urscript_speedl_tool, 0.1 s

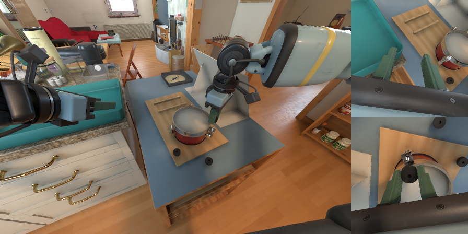R 142 302 311, 0 100 0, -64 0 -77, 27. L -206 206 272, 26 58 77, 95 0 -32, 43. Base. Head -8 44. Camera 456, 0 69 72, 100 0 0

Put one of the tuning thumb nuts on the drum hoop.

speedl(in_tool([0.019, -0.012, 0.044, -0.03, -0.03, 0.00]), a=5) # right
rq_move(255) # right
speedl(in_tool([0.000, 0.000, 0.000, 0.00, 0.00, 0.00]), a=5) # left
rq_move(155) # left
set_base([0.000, 0.000, 0.00])
set_head([0.00, 0.00])
